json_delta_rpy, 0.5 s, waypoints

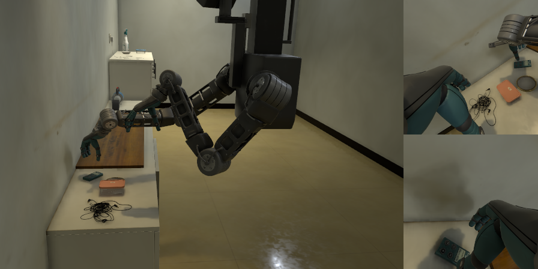R 701 -288 110, -1 0 -100, 78 -62 -1, 68, tips 14 5 124, 21 88 125, 4 89 125, -12 89 122. L 458 -31 319, 0 0 -100, -100 0 0, 96, tips 15 12 123, 21 -106 124, 4 -106 125, -13 -107 122. Base. Camera 452 1412 715, -15 -95 -28, -99 15 4

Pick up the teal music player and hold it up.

{"right": {"position": {"x": -0.3, "y": -1.9, "z": -16.3}, "rotation": {"roll": 0.1, "pitch": -0.1, "yaw": 0.0}, "thumb": {"thumb_x": 0.1, "thumb_y": -0.2, "thumb_z": 0.0}, "index": {"index_x": -0.1, "index_y": -0.2, "index_z": -0.1}, "middle": {"middle_x": 0.0, "middle_y": 0.2, "middle_z": 0.0}, "ring": {"ring_x": 0.0, "ring_y": -0.2, "ring_z": 0.0}}, "left": {"position": {"x": 0.3, "y": 0.0, "z": 0.2}}, "base": {"forward": 0.0, "left": 0.1, "turn_left": 0.0}}
